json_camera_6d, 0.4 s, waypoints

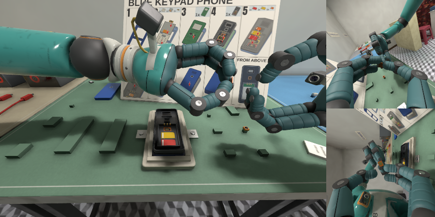R 125 -31 164, -96 -16 24, 2 80 60, 12, tips 0 -15 129, 12 14 130, -12 14 131. L 101 -40 168, 96 21 -19, -27 88 -39, 5, tips 0 13 129, 12 -6 129, -12 -13 131. Base. Head 17 34. Camera 188, 0 -83 -56
{"right": {"position": [0.125, -0.031, 0.164], "rotation": [0.284, -0.576, 0.766, 0.016, 0.802, 0.597], "gripper": 0.012, "thumb": [0.000, -0.015, 0.129], "index": [0.012, 0.014, 0.130], "middle": [-0.012, 0.014, 0.131]}, "left": {"position": [0.101, -0.040, 0.168], "rotation": [-0.081, -0.425, -0.902, -0.270, 0.880, -0.390], "gripper": 0.005, "thumb": [0.000, 0.013, 0.129], "index": [0.012, -0.006, 0.129], "middle": [-0.012, -0.013, 0.131]}, "base": [0.000, 0.000, 0.000], "head": [0.291, 0.599]}

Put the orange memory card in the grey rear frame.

{"right": {"position": [0.133, -0.029, 0.171], "rotation": [0.304, -0.465, 0.831, 0.171, 0.885, 0.432], "gripper": 0.013, "thumb": [0.000, -0.015, 0.129], "index": [0.012, 0.014, 0.130], "middle": [-0.012, 0.014, 0.131]}, "left": {"position": [0.092, -0.035, 0.172], "rotation": [-0.090, -0.082, -0.993, -0.325, 0.945, -0.049], "gripper": 0.000, "thumb": [0.000, 0.011, 0.128], "index": [0.012, -0.006, 0.129], "middle": [-0.012, -0.009, 0.129]}, "base": [0.000, 0.000, 0.000], "head": [0.290, 0.599]}
